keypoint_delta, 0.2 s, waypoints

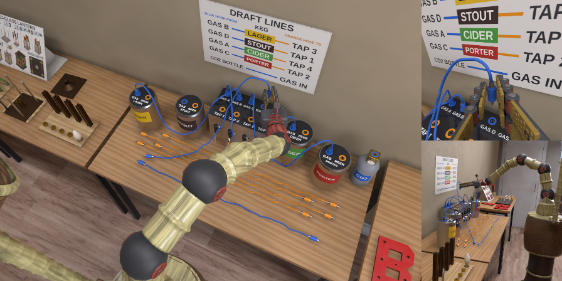R 171 1074 876, 0 22 98, 100 -2 1, 17. Base. Camera 2242, -5 85 53, 100 6 0

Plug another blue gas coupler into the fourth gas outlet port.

R482559528542486504509487499 B500500500
